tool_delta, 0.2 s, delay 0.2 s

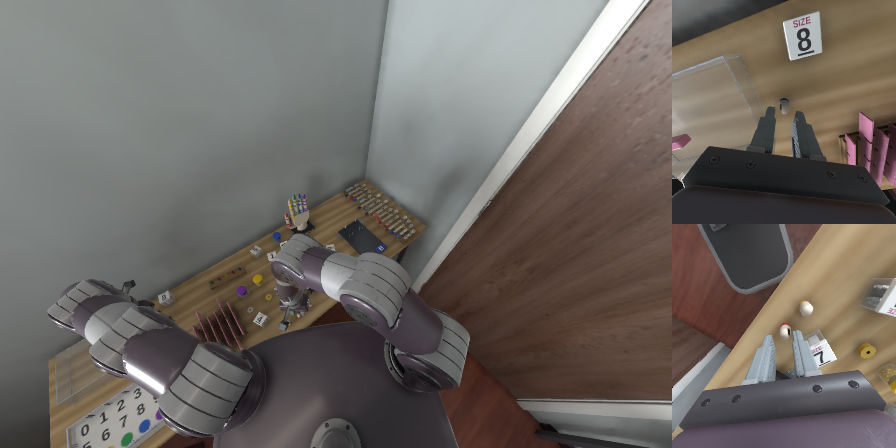R -142 884 261, 1 100 -1, -100 1 3, 26. L -677 872 226, 0 100 -1, 98 0 20, 26. Base. Camera 941, 0 79 61, 100 0 0

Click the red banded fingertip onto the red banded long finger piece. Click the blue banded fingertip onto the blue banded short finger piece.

R500502533499500504500 L499501525500501482499 B500500500
